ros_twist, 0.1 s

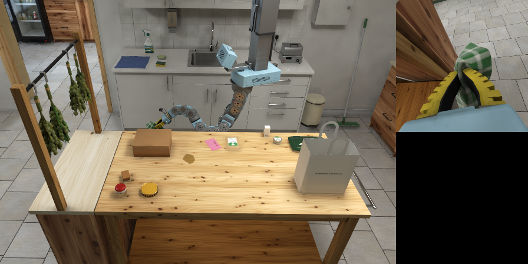R 724 -261 799, 75 -15 -64, -19 -98 0, 3. Base. Camera 1130 1779 2207, -29 -76 -58, -94 35 1

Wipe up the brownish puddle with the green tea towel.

twist: {linear: {x: 0.001, y: 0.004, z: 0.128}, angular: {x: 0.00, y: 0.00, z: 0.00}}
gripper: {position: 0.003}
cmd_vel: {linear: {x: 0.000, y: 0.000}, angular: {z: 0.00}}
